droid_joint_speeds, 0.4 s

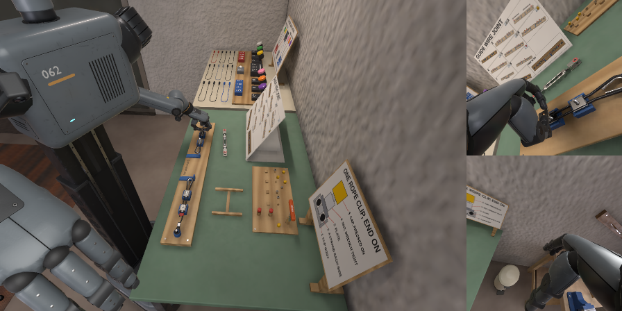R joints 26 50 8 138 55 -115 40, 477 -283 532, 0 0 -100, 100 0 0, 96, tips 17 -13 122, 29 106 123, 6 107 125, -18 107 121. L joints -63 -3 19 116 21 -24 -4, 75 497 60, -6 12 -99, -82 -57 -2, 4, tips 17 -31 108, 25 -58 109, 6 -45 65, -13 -42 58. Torso joints 864. Base. Camera 671 -299 794, -34 65 -68, 88 47 2

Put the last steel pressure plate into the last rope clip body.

[0.01, 0.00, 0.00, 0.00, 0.00, 0.00, 0.00, 0.00, 0.000, 0.000, 0.000, 0.000, 0.000, 0.000, 0.000, 0.000, 0.000, 0.000, 0.000, 0.000, 0.00, 0.03, -0.03, -0.03, -0.10, 0.03, 0.10, 1.00, 0.000, 0.000, 0.000, 0.000, 0.000, 0.000, 0.000, 0.000, 0.000, 0.000, 0.000, 0.000, -0.002, 0.000, 0.000, 0.000]
